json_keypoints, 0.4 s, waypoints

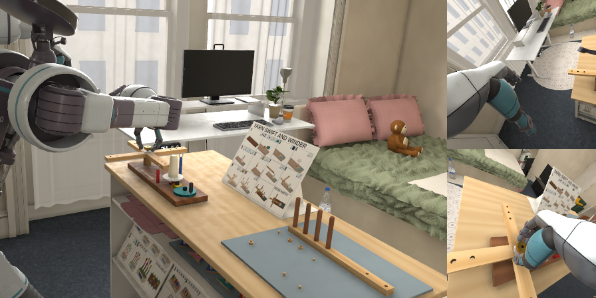R 704 281 115, -1 0 -100, 67 -74 -1, 35, tips 22 30 153, 33 86 154, 9 85 154. L 454 578 381, 0 0 -100, -82 -57 0, 119, tips 21 14 152, 30 -130 154, 6 -130 154. Base. Camera -526 -1398 755, 68 67 -29, 71 -70 7
{"right": {"points": [704.4, 280.4, 234.6, 685.1, 301.0, 114.7, 722.0, 260.5, 114.4], "thumb": [22.2, 30.0, 152.7], "index": [33.3, 85.6, 153.8], "middle": [8.8, 84.8, 153.7]}, "left": {"points": [454.0, 578.3, 500.9, 396.7, 538.4, 381.1, 511.1, 617.4, 380.7], "thumb": [21.5, 13.7, 151.9], "index": [29.9, -129.7, 153.6], "middle": [5.8, -130.2, 154.5]}, "base": [0.0, 0.0, 0.000]}

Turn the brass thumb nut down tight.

{"right": {"points": [703.9, 278.2, 234.6, 675.8, 277.2, 114.7, 731.0, 279.7, 114.5], "thumb": [21.2, 30.0, 153.7], "index": [33.3, 85.6, 154.8], "middle": [8.8, 85.8, 154.7]}, "left": {"points": [453.6, 576.2, 501.8, 396.4, 536.4, 381.9, 510.8, 615.4, 381.7]}, "base": [-0.1, 0.0, 0.000]}
